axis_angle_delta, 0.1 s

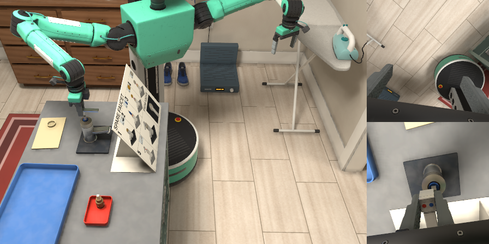R 389 -522 196, -1 -3 -100, -87 49 -1, 22. L 509 470 266, 0 0 -100, 0 -100 0, 110. Base. Camera 1519 -688 1187, -61 36 -70, 50 87 1

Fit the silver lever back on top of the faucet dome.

right position: -0.8 0.9 -1.1; rotation: 0.99 -0.13 -0.05 1.5; gripper: 0.0
left position: 0.1 -0.1 0.0; rotation: 0.97 0.20 -0.15 0.1
base: 0.0 0.0 0.0
